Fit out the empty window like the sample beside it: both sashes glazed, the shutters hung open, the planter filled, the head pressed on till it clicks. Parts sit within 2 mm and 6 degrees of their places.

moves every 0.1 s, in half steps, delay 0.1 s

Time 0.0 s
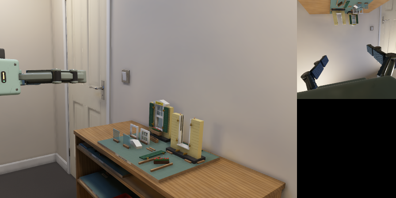C511 R453515393551506586414512550138e370454379

hold
B504501500
B516503500
B531507500
B544510499
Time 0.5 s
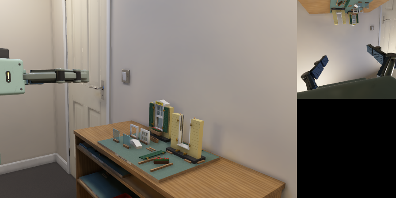C511 R456515396552506586415512551138e371454381

B552511499
B556512499
B554512500
B549511500
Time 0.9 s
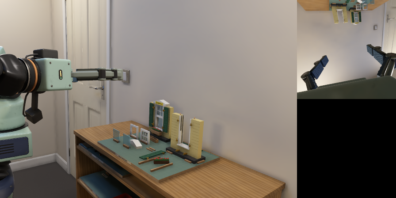C511 R475515415552506585415512551138e391454401

B539508500
B524505499
B509502500
hold
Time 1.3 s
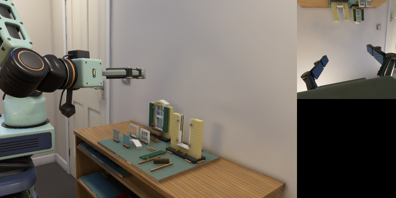C511 R484516424552506585415512551138e399454410

hold
hold
hold
hold
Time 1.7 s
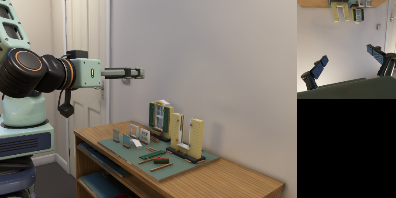C511 R483515423552506585415512551138e399454410

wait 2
R501502504
R504506509499498502500
R506510515498496507500
R507514521498494509500
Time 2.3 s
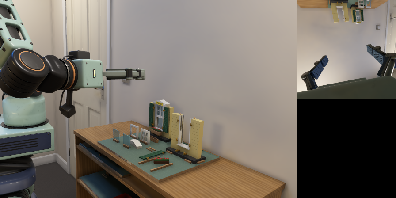C511 R484517425550508586414510549138e400454410

R508520527496492509500
R512524532495490512500
R513526538493490514500e530494513
R511530545491488514500e535490518
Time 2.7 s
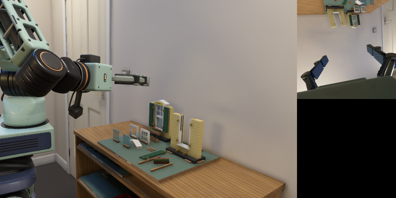C511 R486521431544514589410505544138e403453411

R510534549490488517500e533492519
R511538553488486519500e533492519
R508542558486484518500e536492522
R506544560486484518500e538490528
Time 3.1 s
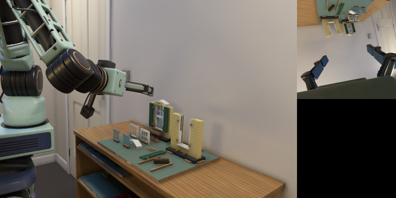C511 R488529442532526591406496534138e410452414

R500544562484484518500e539490532
R499546564480482519500e538490536
R495548565478482520500e536490539
R493550563476482518500e535488541
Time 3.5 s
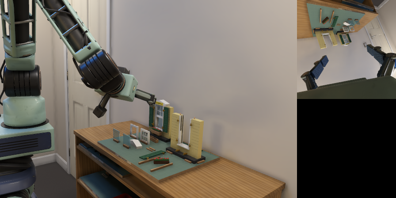C511 R488539456515541590404486522138e419450420

R490548562475482516500e531488544
R486548561473480515500e531488550
R483548560470480511500e527488553
R483546558469480509500e521488555
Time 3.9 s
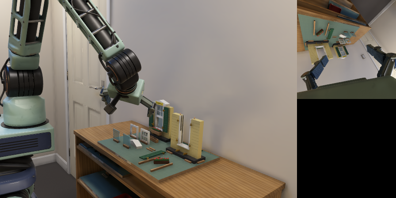C511 R485551471494560579403477510138e428447432

R480546554469480507500e518490557
R481542550470482503500e514490558
R481538548469482501500e508488558
R482534545469480499500e503490557
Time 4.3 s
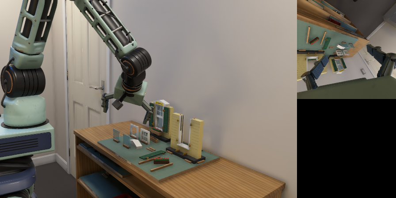C511 R480561483481576562403475502138e432445445

R484532545470480495500e499490556
R486528543473480492500e495490555
R488524542475480490500e490490552
R490520544476482485500e485490549
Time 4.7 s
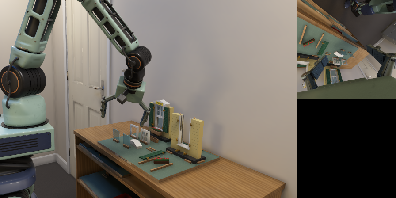C511 R477567492477588541403479492138e431443456

R490518546478482485500e480490546
R492512545479482482500e479492542
R493510547483480481500e474492539
R493506547487482480500e473492535
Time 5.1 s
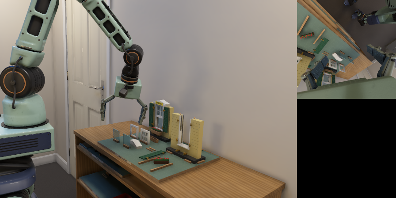C511 R475570501483595526402488482138e428442464

R493502549489482480500e472494529
R494498551491482480500e471494525
R492496551493484481500e472494521
R490494554497484480500e471494517
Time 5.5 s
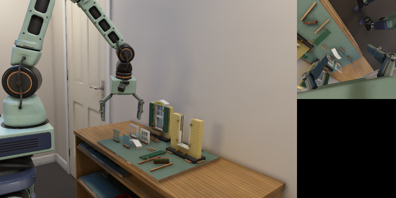C511 R474571511495599516405501469138e422441471

R488494554500484482500e472494513
R484492553500484484500e474496510
R485490551502484483500e475496508
R484488551505484485500e477496506
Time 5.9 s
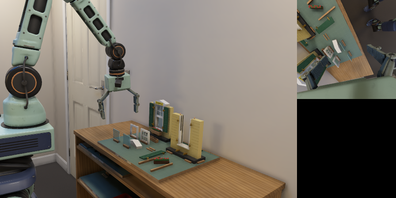C511 R471569524508598516411515456138e415439474

R481490550505486486500
R480490546505488486500
R479488542505488488500
R480488538506488490500
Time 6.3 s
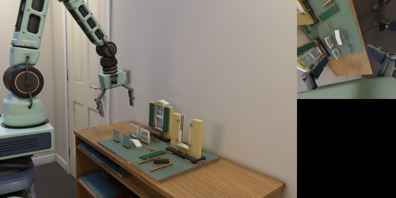C511 R466566534516597520418525448138e411438474

R482490535504490493500
R481492531505492495500
R484492528505492495500
R487494522503494495500
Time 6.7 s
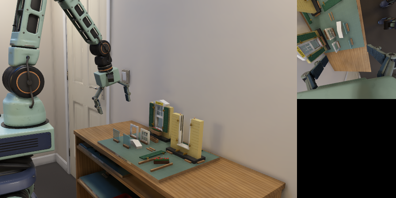C511 R463564541520595525423531444138e408438474

R490496517503496497500
R493498512503496497500
R495498505
hold
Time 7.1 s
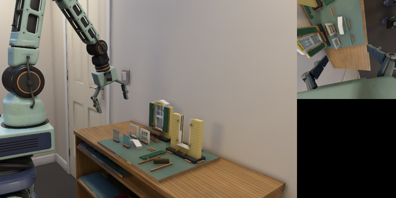C511 R461564544521594527425533442138e408438474

hold
hold
R516492498492500508460
R530490495483500514460
R534510496479500517460
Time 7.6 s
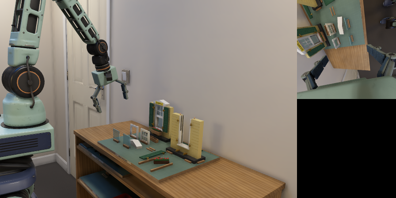C511 R462563543519595525425531442136e409438475

R529532499479500517460
R513550509479500517460
R496558517481500515460
R483554516484500512460
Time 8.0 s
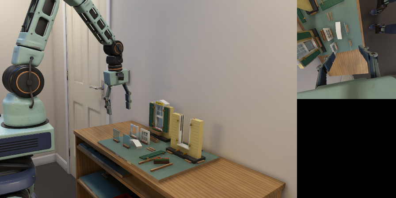C511 R467568544506599510422510438085e421443485

R484542512491500506460
R489532507497500503466
R495526503499500502500
R499520502
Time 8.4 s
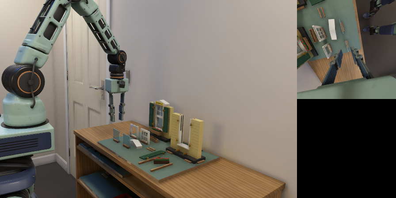C511 R464579547499600501422500438022e428449495

R500514500
hold
hold
R500500500
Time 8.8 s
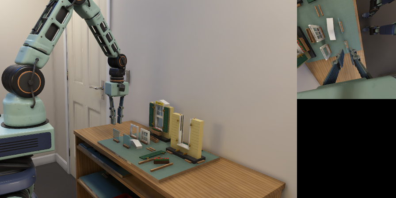C511 R464582547499600501422500438022e429449496

hold
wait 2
R502514500498500500500
R502530500
R502540501
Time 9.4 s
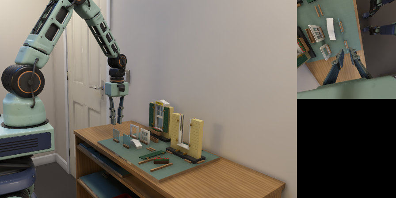C511 R464583546499600500422499438022e430450497

R500538500
R500528498
R500518498
R500510500
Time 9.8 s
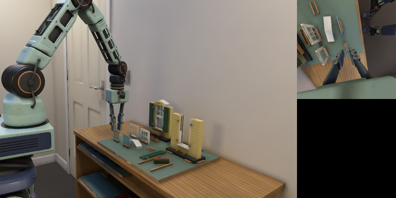C511 R465591547499600500422499438022e433453501

hold
hold
R500498500500500500478
hold
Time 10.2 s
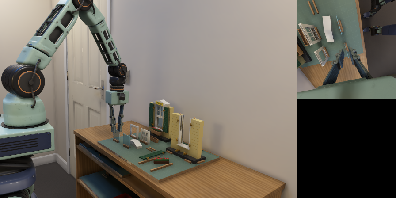C511 R465592547499600500422499438022e433454502

hold
hold
hold
hold
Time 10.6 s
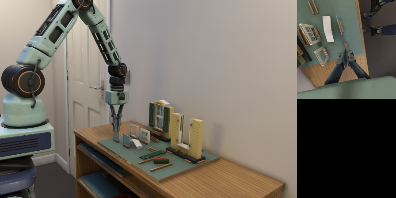C511 R465591547499600500422499438001e433454502

hold
hold
R502478501
R508454506
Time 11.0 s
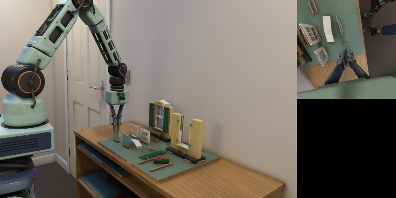C511 R465591547499600500422499438000e433454502

R523430519
R540418531
R555432540
R560454545
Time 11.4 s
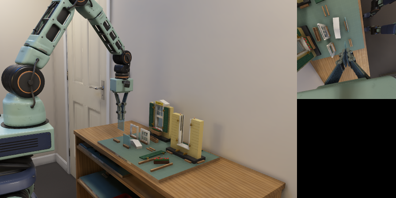C511 R471575552499600500422499438000e430450498

R556480544
R549494540
R536500530
R526504523
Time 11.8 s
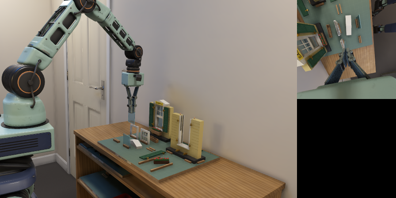C511 R483571561498600500422498438000e437456503

R515508513
R505512505
hold
hold
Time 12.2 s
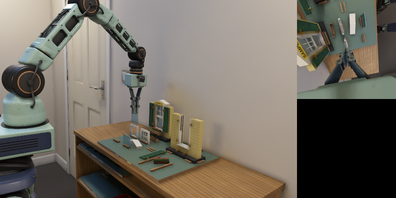C511 R485573563498600500422499438000e438458505

hold
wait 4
R500504500
R500508500e508502498
R498510500e508504498
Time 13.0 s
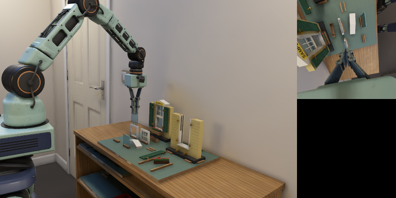C511 R485573563499600500422499438000e438458505

R500508500
R500508500
R500510500
hold
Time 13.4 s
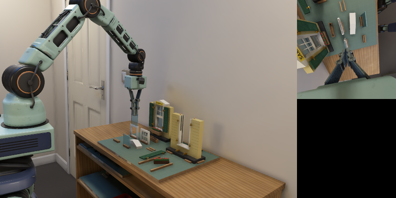C511 R485575563499600500422499438000e440459505

hold
R500500500
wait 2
R500518500
R500536500
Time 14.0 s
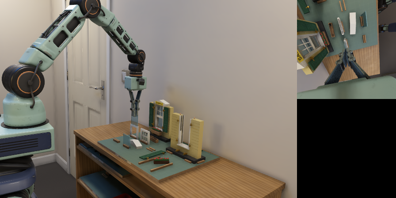C511 R485576563499600500422499438000e440459505

R500546500
R500544500
R500532500
R500522500
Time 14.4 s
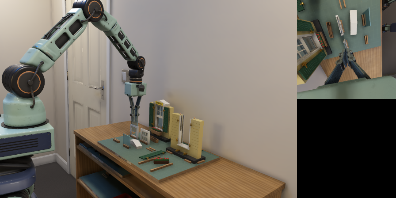C511 R485585563498600500422499438000e442463508

hold
R500502500
hold
hold
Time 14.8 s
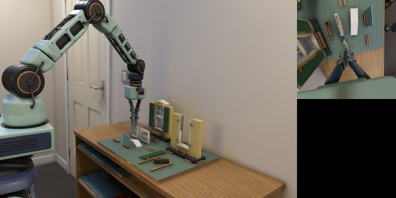C511 R485588563499600500422499438000e443464509

R500500500500500500512
hold
hold
hold
hold
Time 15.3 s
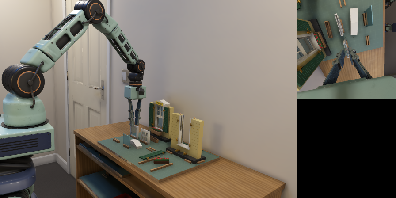C511 R485588563499600500422499438018e443464509

hold
R500506500
R500512498
R501514498
R502510500
